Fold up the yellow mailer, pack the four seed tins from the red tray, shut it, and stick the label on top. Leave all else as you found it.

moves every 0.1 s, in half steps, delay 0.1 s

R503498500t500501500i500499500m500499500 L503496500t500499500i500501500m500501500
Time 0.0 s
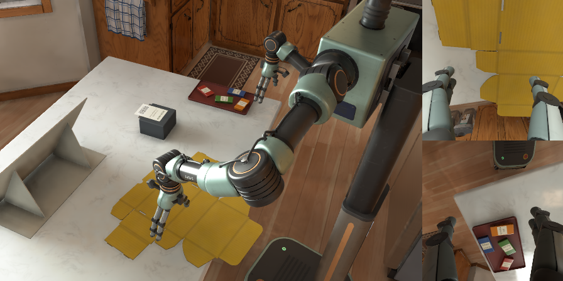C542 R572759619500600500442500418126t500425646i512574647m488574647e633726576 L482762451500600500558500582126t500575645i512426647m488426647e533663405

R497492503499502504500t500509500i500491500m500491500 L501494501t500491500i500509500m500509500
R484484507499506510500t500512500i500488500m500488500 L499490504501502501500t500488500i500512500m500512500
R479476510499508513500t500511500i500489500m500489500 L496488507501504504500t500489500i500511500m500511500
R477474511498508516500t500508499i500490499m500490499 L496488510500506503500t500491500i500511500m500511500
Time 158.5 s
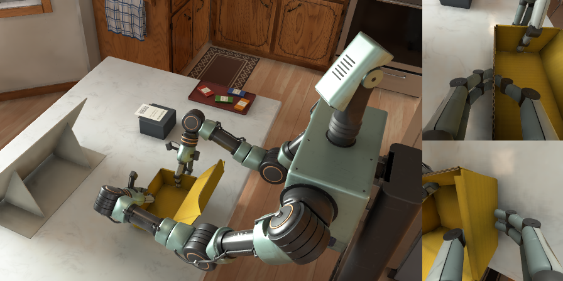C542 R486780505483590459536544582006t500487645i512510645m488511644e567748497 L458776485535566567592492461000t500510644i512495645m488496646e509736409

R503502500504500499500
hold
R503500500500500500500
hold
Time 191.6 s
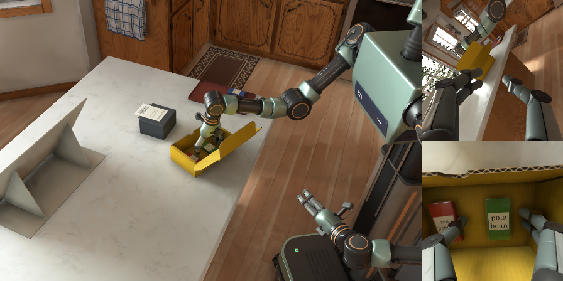C542 R509783554493599508569499572096t500446645i512554647m488563645e591735567 L585745460464521591563577507034t500526645i512475647m488475646e684713399

Rm500505499
Rm500500501
R501496501m500496502
R503494503m500492502
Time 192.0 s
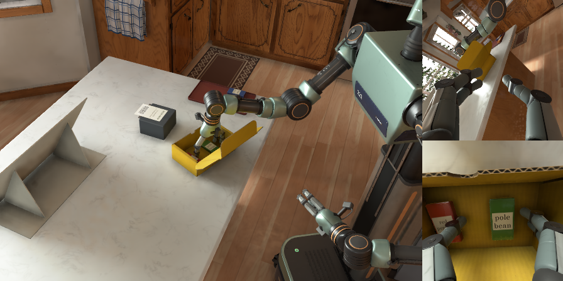C542 R509782554492599508569500572101t500444645i512555647m488570644e591735567 L585745460464521591563577507034t500526645i512475647m488475646e684713399

R503486503m500487502
R503466500m500488502
R503438503499500504500
R504414510497500511500
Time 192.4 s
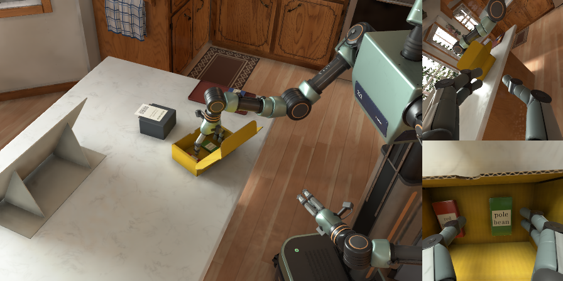C542 R510777554492599508569500572095t500444645i512555647m488558646e591735567 L585745460464522591563577507034t500526645i512475647m488475646e684713399

R510406527496498516500
R521432561498496516500
R528462594501494516500
R530484611503492514500
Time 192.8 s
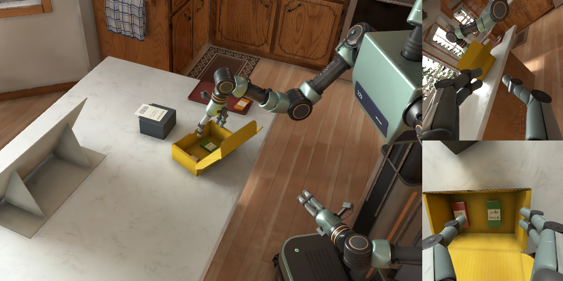C542 R512761562481598506567509573094t500444645i512555647m488555647e593738570 L586745459464521591563577507034t500526645i512475647m488475646e684713399

R533494613503490511500
R537500612504490507500
R543500606504492504500
R550502605506492500500
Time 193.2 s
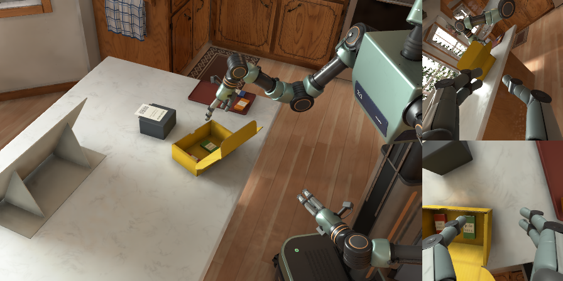C542 R519760585473596507561512578094t500444645i512555647m488555647e601745592 L585745460464522591563577507034t500526645i512475647m488475646e684713399

R556506602506492494500
R559508599504490493500
R560510598503490492500
R564514591500490486500
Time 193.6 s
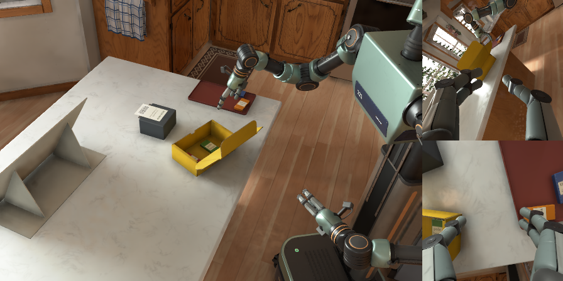C542 R531762606475596509556507583094t500444645i512555647m488555647e612741622 L585745460464522591563577507034t500526645i512475647m488475646e684713399

R567516582499492482500
R563518573497492483500
R560518567496492482500
R548512548496494484500
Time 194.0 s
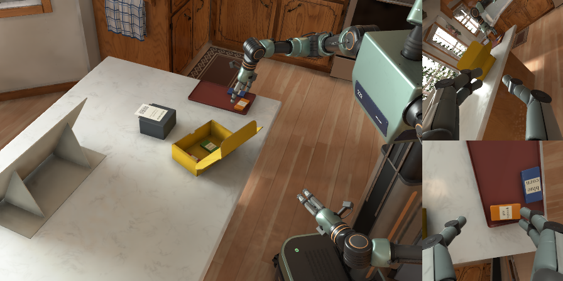C542 R545766623486599507551502586094t500444645i512555647m488555647e624720650 L586745460464522591563577507034t500526645i512475647m488475646e683713399

R524504524
hold
hold
hold
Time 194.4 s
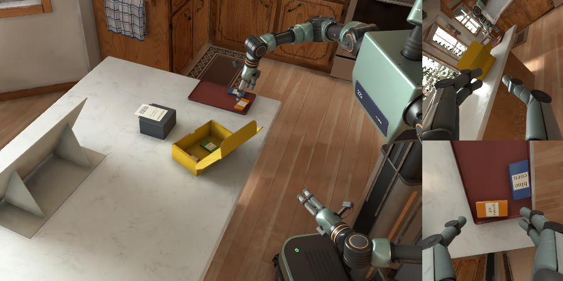C542 R549767627491599505550500587094t500444645i512555647m488555647e626705658 L585745460464522591563577507034t500526645i512475647m488475646e683713399

hold
R501522504t500502500i500496500m500496500
R499548510t500503500
R496560510
